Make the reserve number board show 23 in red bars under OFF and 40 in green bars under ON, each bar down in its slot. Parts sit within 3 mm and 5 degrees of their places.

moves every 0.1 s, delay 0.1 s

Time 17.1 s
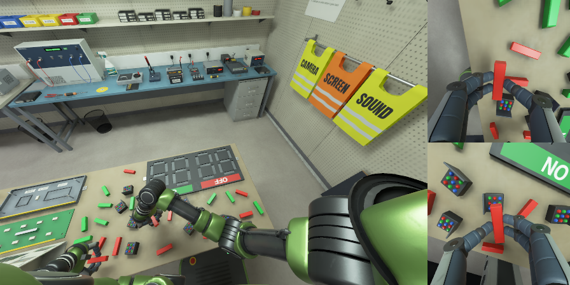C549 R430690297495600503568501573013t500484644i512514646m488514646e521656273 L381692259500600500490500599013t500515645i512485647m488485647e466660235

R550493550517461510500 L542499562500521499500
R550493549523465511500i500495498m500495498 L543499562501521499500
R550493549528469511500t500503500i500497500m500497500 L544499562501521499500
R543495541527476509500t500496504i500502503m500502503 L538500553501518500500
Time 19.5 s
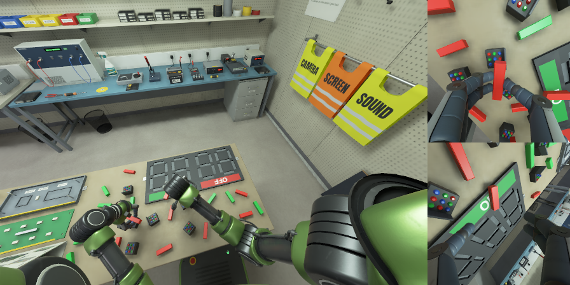C549 R447685329446575537421440506085t500448646i512550647m488550647e535660269 L404691294500600500530500596013t500515645i512485647m488485647e460660222

R491504503509466471500
R490505503505467470500
R490506503501468469500
R490506503498467470500
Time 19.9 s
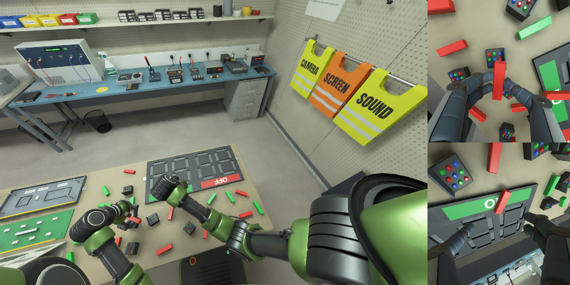C549 R444687331460587527411470465085t500448646i512550647m488550647e525657272 L404691294500600500530500596013t500515645i512485647m488485647e460660222

R490506503497465472500
R491505503496462476500 Lt500491497i500510496m500510496
R491505503496460479500
R492504503495458484500
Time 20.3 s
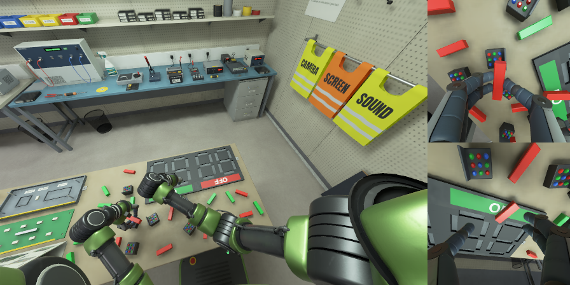C549 R441689331483598513427496432085t500448646i512550647m488550647e514652276 L404691294500600500530500596013t500515645i512485647m488485647e460660222

R492504503496457487500
R492502503496459491500
R492502503497463494500
R493501503497473497500
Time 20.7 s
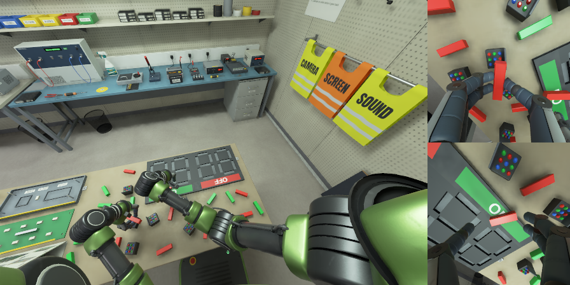C549 R438691332497600503468502405085t500448646i512550647m488550647e511651278 L404691294500600500530500596013t500515645i512485646m488485646e460660222

R494501502499484498500
R496501501
R498500500500498500500
hold
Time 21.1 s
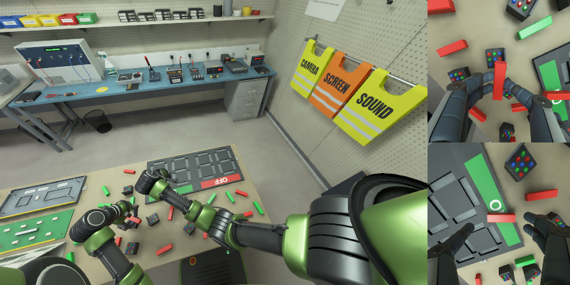C549 R435692333501600500493500400085t500448646i512550647m488550647e511650278 L404691294500600500530500596013t500515645i512485646m488485646e460660222

hold
R499510496501499506500
R497521494502497511500
R497528493502497511500
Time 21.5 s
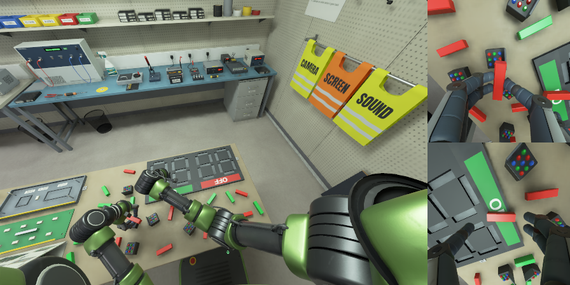C549 R435692333499600500493500400085t500448646i512550647m488550647e511650278 L404691294500600500530500596013t500515645i512485646m488485646e460660222

R498526496
R500524498501500503500
R501522499
R501516499
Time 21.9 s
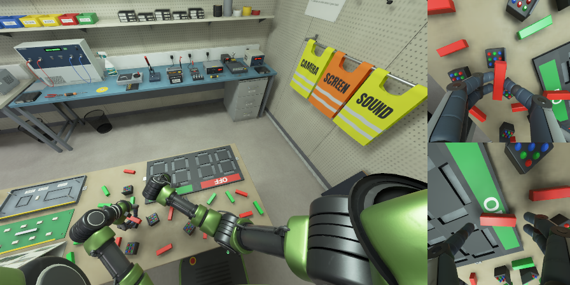C549 R433702332490599502496501400085t500448646i512550647m488550647e516653276 L404691294500600500530500596013t500515645i512485646m488485646e460660222

R501509500
R501504500
hold
R501500499
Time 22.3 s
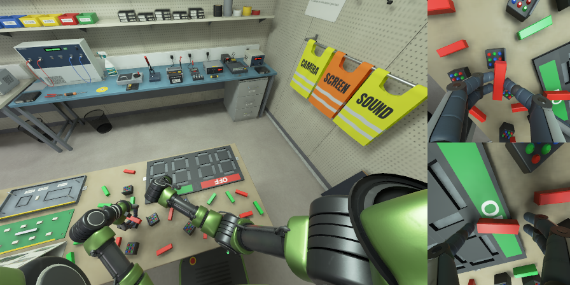C549 R434706332489599502495501400085t500448646i512550647m488550647e517654276 L404691294500600500530500596013t500515645i512485646m488485646e460660222

Rt500503500i500497500m500497500
Rt500511500i500489500m500489500
Rt500503500i500498500m500498500
Rt500501500i500499500m500499500
Rt500504500i500496500m500496500
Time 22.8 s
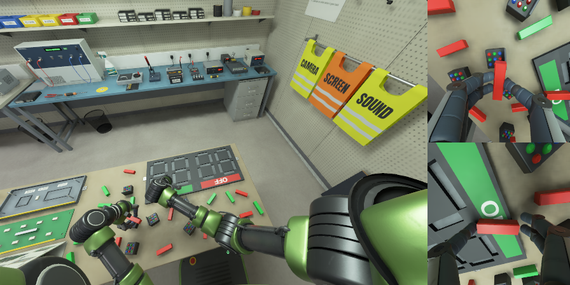C549 R434706332489599502495501400072t500455646i512544647m488544647e517654276 L404691294500600500530500596013t500515645i512485646m488485646e460660222

Rt500504500i500496500m500496500
Rt500504500
hold
Rt500506499i500495499m500495499
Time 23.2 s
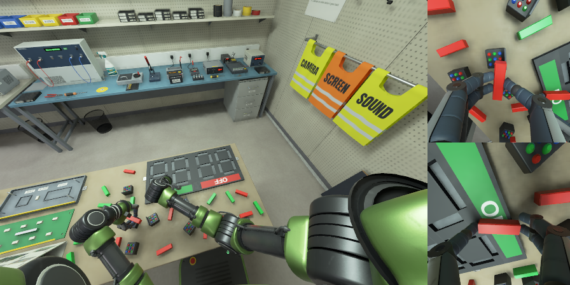C549 R434706332489599502495501400068t500457646i512542647m488543647e517654276 L404691294500600500530500596013t500515645i512485646m488485646e460660222

Rt500511498i500492499m500491499
R501497499t500513498i500491499m500490499
R501489499502500503500i500492500m500488499
R502478499504500507500t500508500i500497500m500490500
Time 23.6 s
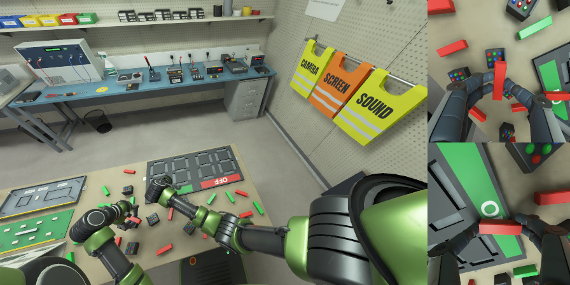C549 R434706332489599502495501400060t500461645i512535646m488543647e517654276 L404691294500600500530500596013t500515645i512485646m488485646e460660222

R503467500506498509500t500504500i500501500m500491499
R505462501508496508500t500502500i500503500m500492499
R506467505511493502500i500504500m500493499
R508478508513490495500t500502500
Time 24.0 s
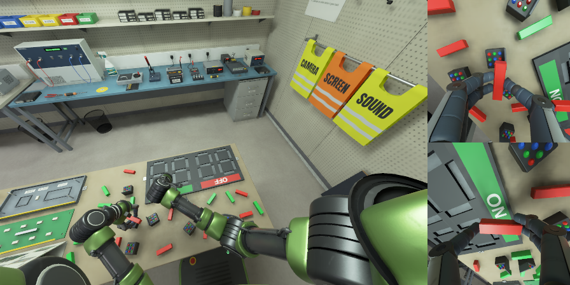C549 R434696332480598509498508400061t500461645i512534646m488543647e521656273 L404691294500600500530500596013t500515645i512485646m488485646e460660222

R508488510514488489500t500502500i500503500m500495500
R509494510514487485500
R509497510514487483500t500502500
R509498510513488483500t500501500
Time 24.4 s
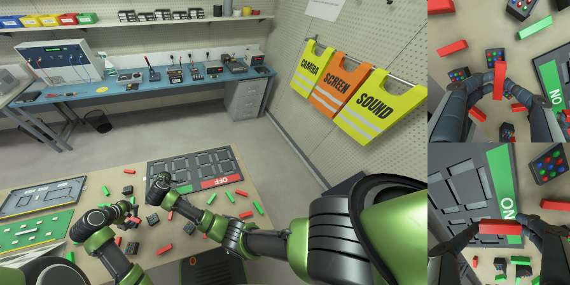C549 R437691336490597522514524404063t500460645i512537646m488543647e523656272 L404691294500600500530500596013t500515645i512485646m488485646e460660222

R509498510513489483500i500501500
R509499509512489482500
R509499509512489482500t500503500m500495500
R508499509511489481500t500504500i500499501m500494500
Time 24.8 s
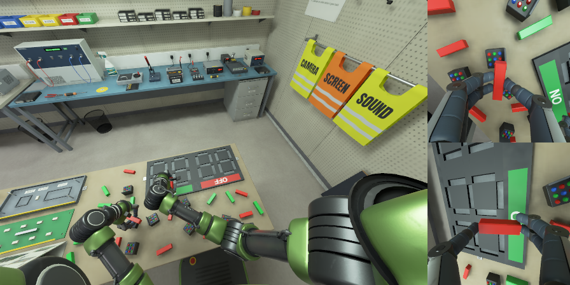C549 R440691340504594535530532410064t500459645i512537646m488542647e522656271 L404691294500600500530500596013t500515645i512485646m488485646e460660222

R508499509511490481500t500505500
R508499509511490481500i500499500
R508499509511490481500t500503500
R508500508510490480500m500495500
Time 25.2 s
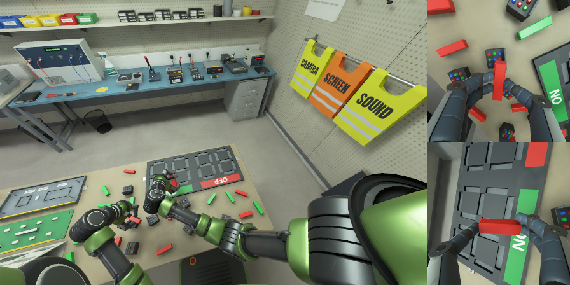C549 R443691344521584550551534421063t500460646i512537647m488543647e521656271 L404691294500600500530500596013t500515645i512485646m488485646e460660222

R508500508510491480500t500502500i500501500
R508500508509491480500
R508501509509491480500
R508501509509492479500t500502500i500501500m500496500
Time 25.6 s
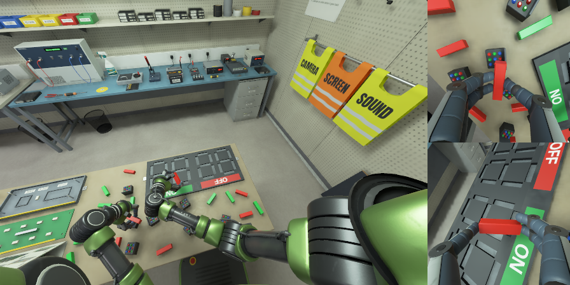C549 R445691347532573561565530430063t500460646i512537646m488543647e520656270 L404691294500600500530500596013t500515645i512485646m488485646e460660222

R509502508509492479500
R508503508508492478500m500495500
R508507507507492478500m500494499
R507511507506493478500t500503499i500499500m500493499
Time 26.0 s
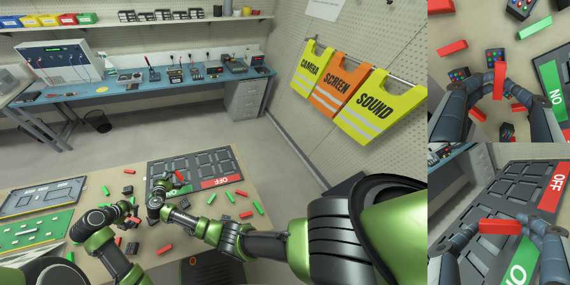C549 R448691351543554572579517441064t500459646i512538646m488543647e519655270 L404691294500600500530500596013t500515645i512485646m488485646e460660222

R506521505502495479500t500504499
R504530503499497481500m500495500
R501532501496498483500t500504500
R501527500495499486500t500503500m500496500
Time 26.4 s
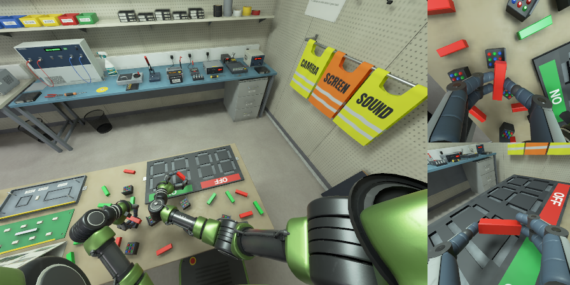C549 R450699353550540576584498446063t500459645i512537646m488542647e516654272 L404691294500600500530500596013t500515645i512485646m488485646e460660222

R500518499t500502500i500501500
R501511499498500496500m500497500
Rt500501500i500501500m500499500
Rt500499500m500501500
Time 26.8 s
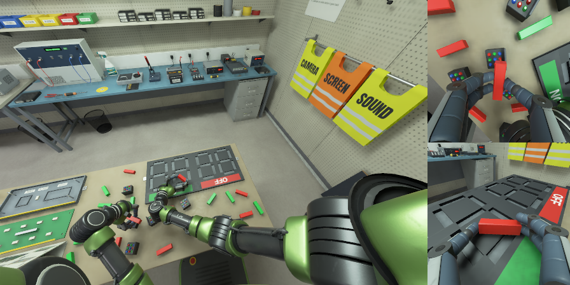C549 R450705353554538575583487446064t500459645i512537646m488542647e511651274 L404691294500600500530500596013t500515645i512485646m488485646e460660222

Rt500498500i500502500m500502500
Rt500496500i500504500m500503500
Rt500495500i500505500m500504500
Rt500490500i500512500m500509500
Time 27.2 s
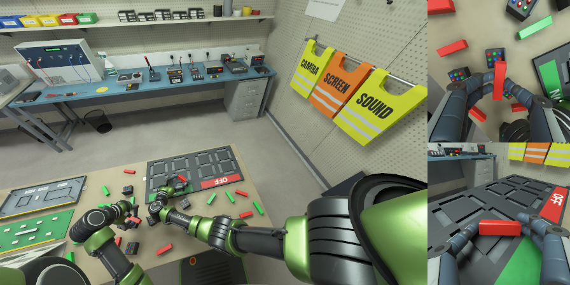C549 R450705353554538575584487447067t500457645i512539646m488544647e510651274 L404691294500600500530500596013t500515645i512485646m488485646e460660222

Rt500492500m500506500
hold
hold
R501498500500500501500
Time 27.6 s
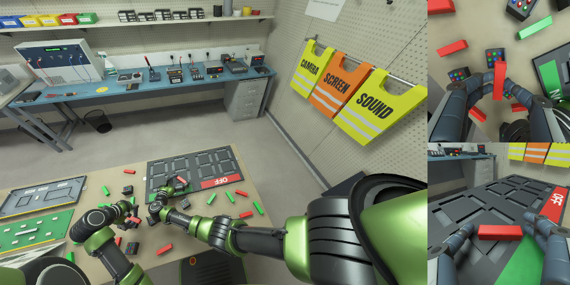C549 R450705353554538575584487447085t500448645i512550647m488551647e510651274 L404691294500600500530500596013t500515645i512485646m488485646e460660222

R501488500502500506500
R501477499504501511500
R502473499503504516500
R502476500500508518500
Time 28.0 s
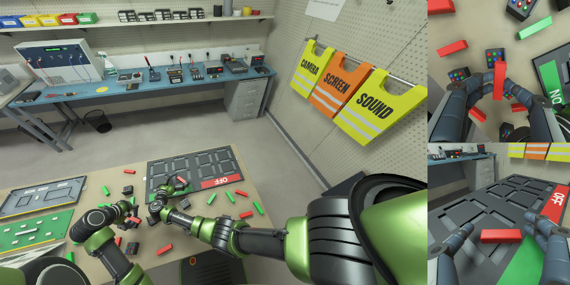C549 R450702353552540576584493446086t500448645i512551646m488551647e513652273 L404691294500600500530500596013t500515645i512485646m488485646e460660222

R502482501498512519500
R501487501496514519500t500504500i500495500m500497500
R501490501496514519500t500512500i500488500m500489500
R501492500495514519500t500512500i500488500m500489500
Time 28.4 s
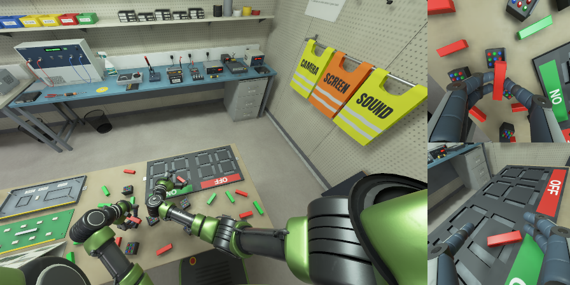C549 R450696353550552569577510437085t500448645i512550646m488551647e515653273 L404691294500600500530500596013t500515645i512485646m488485646e460660222

R502493500496515519500t500512500i500488500m500489500
R502493501495515519500t500512500i500488500m500488500
R502493501495515518500t500512500i500488500m500488500
R502493501495515518500t500512500i500488500m500488500
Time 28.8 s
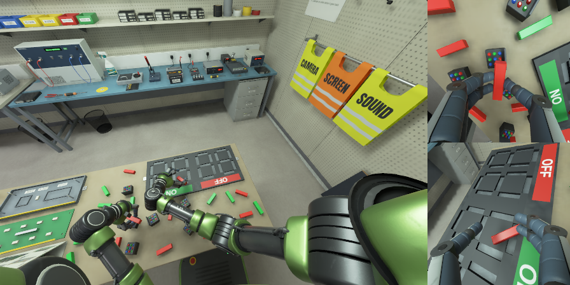C549 R450694353547569555559522422053t500465646i512534647m488536647e514653275 L404691294500600500530500596013t500515645i512485646m488485646e460660222

R502493501496516518500t500501500i500499500m500499500
R502493501496516518500t500505499i500496499m500496499
R502493501496516517500t500504500i500497500m500496500
R502494500496516517500i500495500m500494500
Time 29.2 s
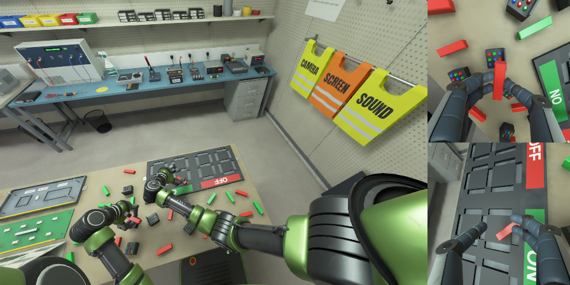C549 R450692353540581543538528412039t500472645i512527646m488529647e513652277 L404691294500600500530500596013t500515645i512485646m488485646e460660222

R503494501496516517500m500495500
R502494501496516517500t500504499i500497499m500497499
R502493501496517517500t500501500i500499500m500498500
R503493500495517517500t500499500
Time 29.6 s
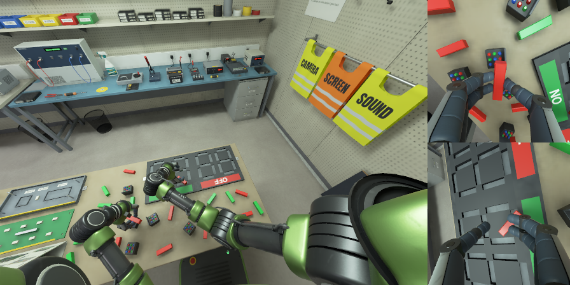C549 R451690354530590532515529405029t500477645i512523646m488523646e513651279 L404691294500600500530500596013t500515645i512485646m488485646e460660222

R503493500495517517500
R503494500496517516500
R503494501496518516500
R502494501496518515500
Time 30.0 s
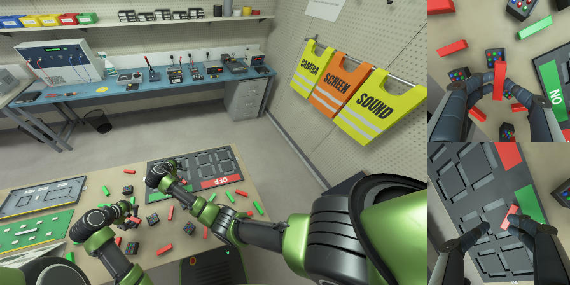C549 R451689354517596522490524403030t500476645i512523646m488523647e513651281 L404691294500600500530500596013t500515645i512485646m488485646e460660222

R502494501495518515500
R503495500495519515500
R503495500495519514500
R503496500495518513500
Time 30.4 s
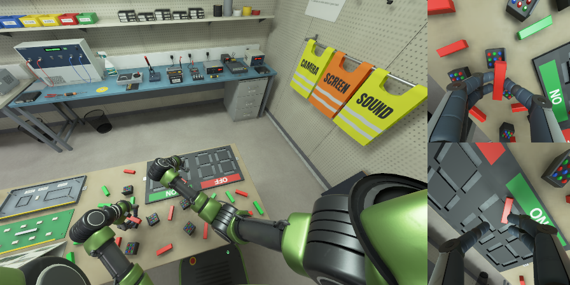C549 R451687354503599514465514407030t500476645i512523646m488523647e514651283 L404691294500600500530500596013t500515645i512485646m488485646e460660222

R502497500497513509500
hold
hold
hold
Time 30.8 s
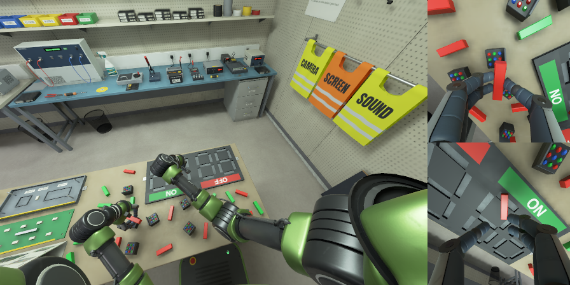C549 R451686354495599511451507413030t500476645i512523646m488523647e515650284 L404691294500600500530500596013t500515645i512485646m488485646e460660222

hold
R501502500497506502500
R502507500494511503500
R501516501492511500500
R501523501492507495500
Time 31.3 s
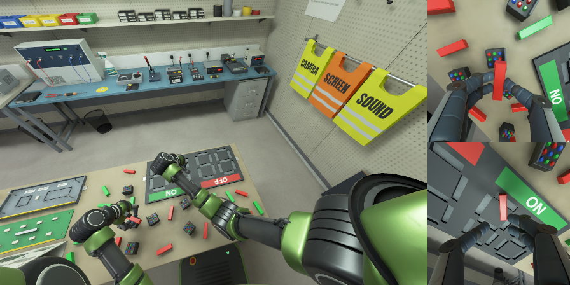C549 R451688354494600507445502417030t500476645i512523646m488523647e514650286 L404691294500600500530500596013t500515645i512485646m488485646e460660222

R500519500494503494500
hold
hold
hold
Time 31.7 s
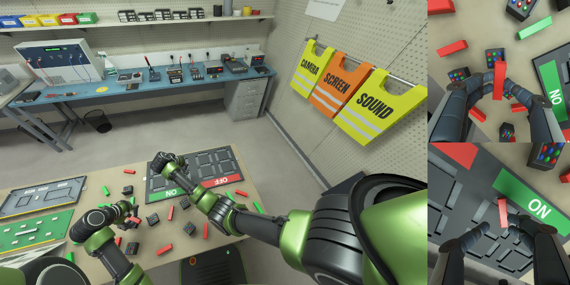C549 R451694354500600500441500419030t500476645i512523646m488523647e511647289 L404691294500600500530500596013t500515645i512485646m488485646e460660222

hold
hold
R499504494500498500500
R497510490499497500500
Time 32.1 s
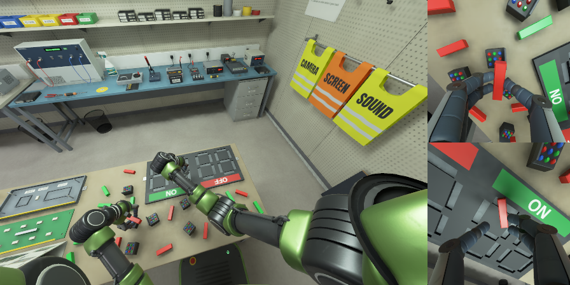C549 R451694354500600500441500419030t500476645i512523646m488523647e510647289 L404691294500600500530500596013t500515645i512485646m488485646e460660222

R497517490
R499522494
R500523497t500503499i500498499m500497499
R501521499t500503500i500497500m500496500
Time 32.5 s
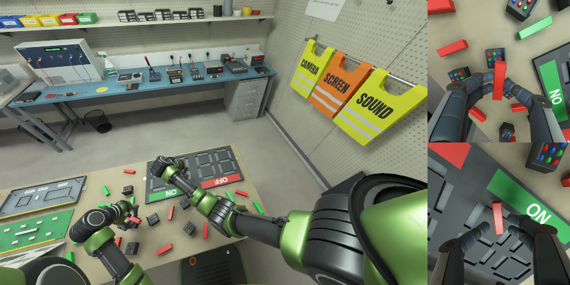C549 R450700352500600500443500418030t500476645i512523646m488523647e511648288 L404691294500600500530500596013t500515645i512485646m488485646e460660222

R501515499t500504500i500496500m500495500
R501509499t500504501m500496501
R501504499t500504500i500496500m500495500
Rt500505500i500496500m500495500 L502499500
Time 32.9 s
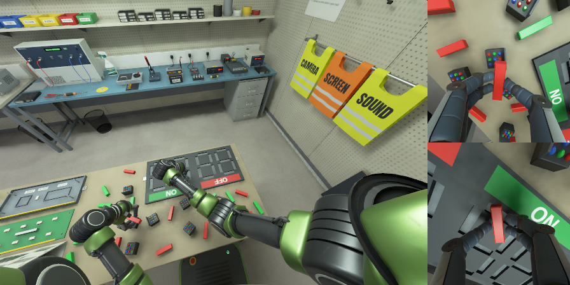C549 R450705351500600499443499418022t500480645i512519646m488518647e511648287 L404691294500600500530500596013t500515645i512485646m488485646e460660222

R501494500t500505500i500496501m500494500 L505499503500503500500
R502488500t500502500i500496500m500494500 L511499509500507500500
R506477503500501500500t500499500i500498500m500500499 L520499519500512500500
R513470508500503500500t500505498i500497499m500496498 L530499529500516500500
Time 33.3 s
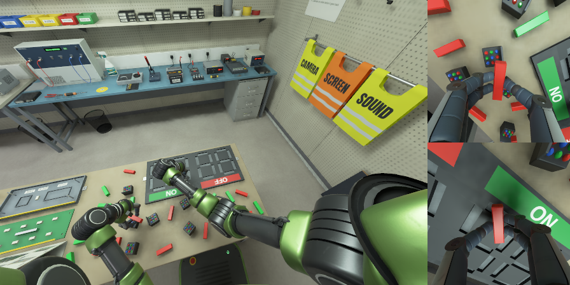C549 R450703352500600500443499418016t500483646i512516647m488514648e511648287 L406691296500600500534500594013t500515645i512485646m488485646e459660222

R528467518500508500500t500511496i500495498m500493497 L540499538500518500500
R543472528500512500500t500514495i500492497m500490497 L547500545500518500500
R555480537500514500500t500512495m500490496 L551499549500519500500
R561488541500515499500i500491496m500489496 L553499551501519500500
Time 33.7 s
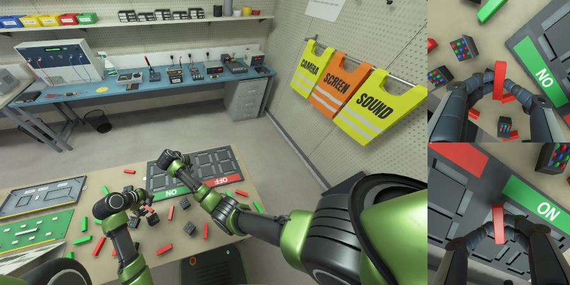C549 R458694357499600500437499422014t500484645i512516647m488515647e514648289 L417691307499600499550501586013t500515645i512485646m488485646e453661223

R563494542500515499500 L554499551501519499500
R563497542500516499500 L554499551501519499500
R564499542500515500500 L553499551501519499500
R564499543501515500500 L553499551501519499500
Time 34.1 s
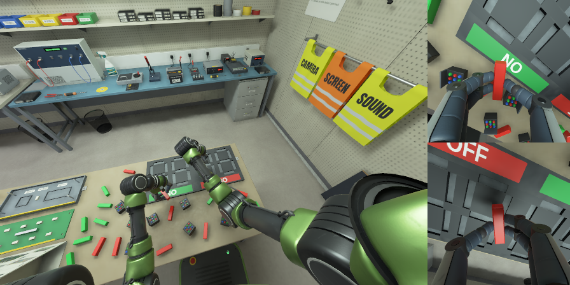C549 R481691373500600499423499436013t500485645i512515646m488514647e520649295 L436691327499600499570501571013t500515645i512485646m488485646e445662233

R564499543501515500500 L553499551500519499500
R563499543501516499500 L553499551500519499500
R562501542500516499500 L553500551500519499500
R561503541500516499500 L552502550501519499500
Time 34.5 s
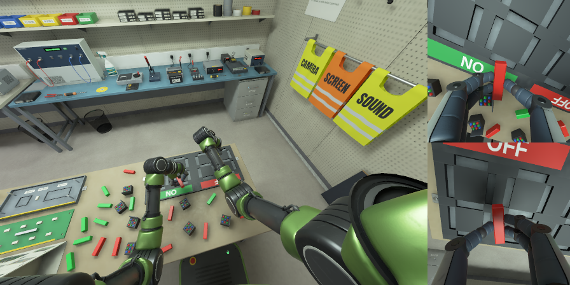C549 R502691388500600500413500451013t500485645i512515646m488514647e527647303 L454691345499600499585501553013t500515645i512485646m488485646e443661251

R557506537501515500500 L550505548501519499500
R550510533501514500500 L546509544501518500500
R539515525501512500500 L538514536501515500500
R528517518500509500500 L529518527501511499500
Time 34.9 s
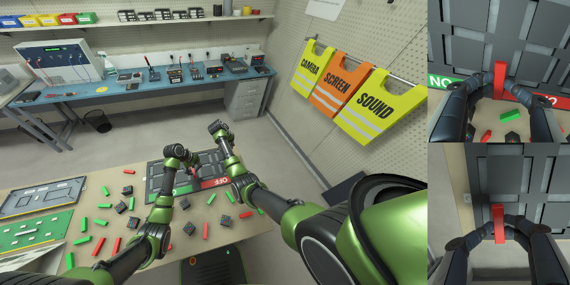C549 R520694401500600500405499467013t500485645i512515646m488514647e532642312 L470694361499600499594501534013t500515645i512485646m488485646e446656269

R517516510 L517517516501507499500
R508512504 L508514508
R502507500501501499500 L502508502
hold
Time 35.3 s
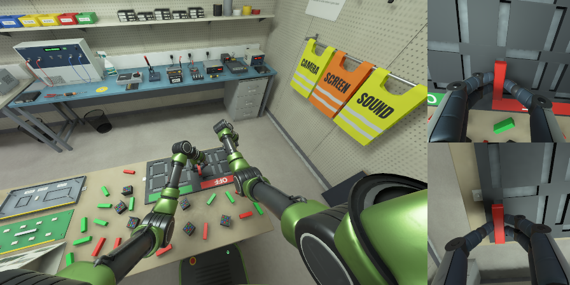C549 R526700405499600499404499473013t500485645i512515646m488514647e534639317 L476699367499600500597501526013t500515645i512485646m488485646e449652277

hold
R500499499
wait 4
R499498498 L499499499
R498498498
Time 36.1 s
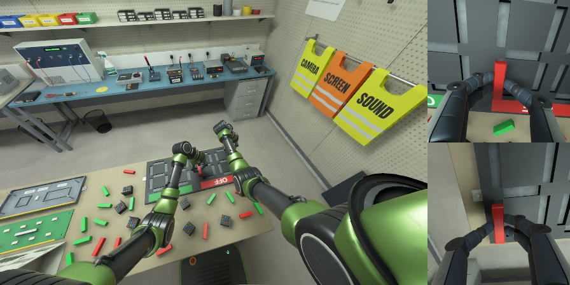C549 R526700405500600500404500474013t500485645i512515646m488514647e534638317 L476700367500600500597500526013t500515645i512485646m488485646e449652277

hold
R499499499 L499499499
hold
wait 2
R500506498500498502500 L499507497
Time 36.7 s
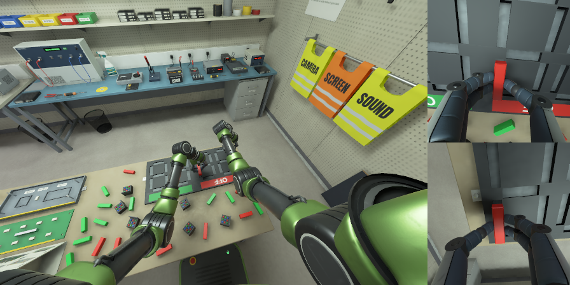C549 R526700405500600500404500474013t500485645i512515646m488514647e534638317 L476700367500600500597500526013t500515645i512485646m488485646e449652277

R501512497500497503500 L499514496
R501517496499497502500 L499518496
R500515498500498501500t500508498i500493498m500491497 L500516498500499500500t500492498i500507498m500507498
R500511499t500503499i500498499m500497499 L500511499t500497499i500502499m500502499
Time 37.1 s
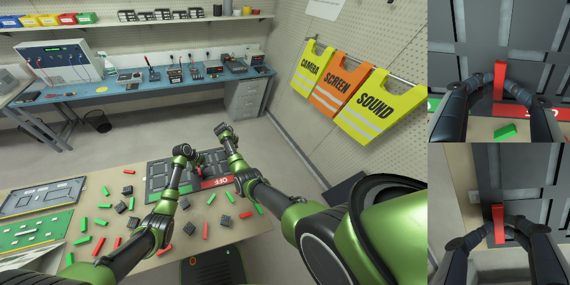C549 R526704404498600499404498471013t500485645i512515646m488514647e534639317 L476704367500600500597500526013t500515645i512485646m488485646e448653276

R500506499t500499500i500501500m500501500 L500507499t500501500i500499500m500499500
R500502499t500498500i500502500m500502500 Lt500502500i500498500m500498500
R500499499t500497500i500503500m500503500 L500500498t500503500i500497500m500497500
R500492499t500496500i500504500m500504500 L500493499t500504500i500495500m500496500
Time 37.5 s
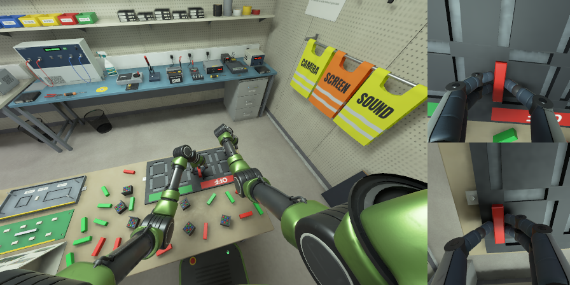C549 R526707404498600499404498471017t500483645i512517647m488516647e534639317 L476707367500600500596500527017t500518645i512484646m488484646e448653276

R499484497500499500500t500493500i500506500m500507500 L498485499t500506500i500494500m500494500
R493473488500496500500t500495500i500504500 L488473497500499500500
R485466475500492500500 L474465494500497500500
R474468457500486500500i500501500 L458468489500495500500
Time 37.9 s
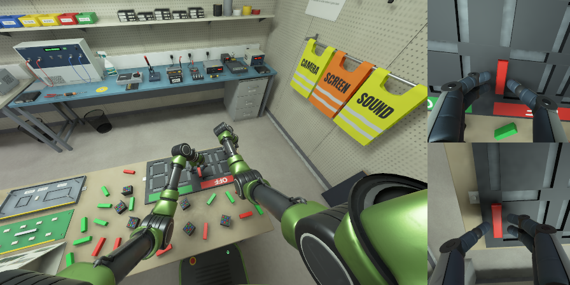C549 R525701403498600499405498468029t500477645i512522647m488522647e534640315 L474701366500600500596500527028t500523645i512478646m488478646e448653275

R465475443500481500500m500500499 L445476486500494500500
R460485434500478500500 L437486484500493500500
R458492431500477500500 L434492484500493500500
R458497431500476500500 L434496485499492500500
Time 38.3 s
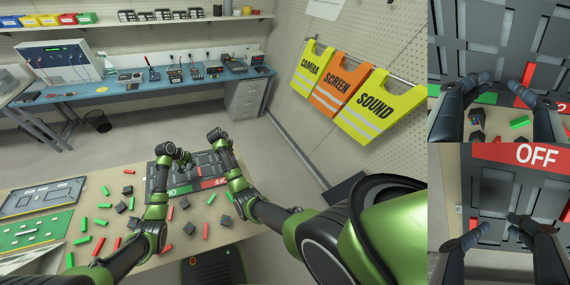C549 R514693385498600500414498448030t500476645i512523647m488523646e534650300 L455693362500600500594500534029t500524645i512477646m488477646e443655272

R458500431500476500500 L434498485499492500500
R459500431500476500500 L434499485500493501500
R459500431500476500500 L434499484500493501500
R459500431500477500500 L435500484500493501500
